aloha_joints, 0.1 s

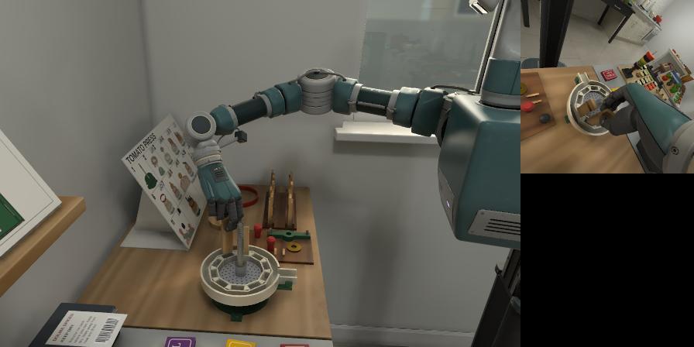R joints 94 19 -107 66 138 -82 -101, 539 9 158, 0 1 -100, -75 66 1, 7, tips 15 37 124, 24 59 125, 7 59 125, -10 42 57, -22 42 51. Torso joints 700. Base. Camera 292 682 609, 23 -88 -42, -97 -26 2
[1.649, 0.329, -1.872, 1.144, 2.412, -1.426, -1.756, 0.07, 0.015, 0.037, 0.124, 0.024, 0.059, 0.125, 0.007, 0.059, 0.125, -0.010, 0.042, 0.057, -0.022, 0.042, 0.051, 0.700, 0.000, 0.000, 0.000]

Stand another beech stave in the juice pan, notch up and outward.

[1.629, 0.332, -1.864, 1.136, 2.413, -1.433, -1.782, 0.00, 0.016, 0.050, 0.120, 0.023, 0.053, 0.123, 0.006, 0.051, 0.122, -0.010, 0.042, 0.056, -0.021, 0.041, 0.052, 0.700, 0.000, 0.000, 0.000]
